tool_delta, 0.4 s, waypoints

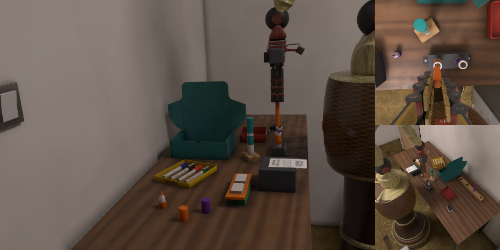R 313 291 1412, 0 100 0, 28 0 96, 13. Base. Camera 531, -2 26 97, 100 7 0

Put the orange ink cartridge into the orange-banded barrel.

R499501560500500500496 B500500500
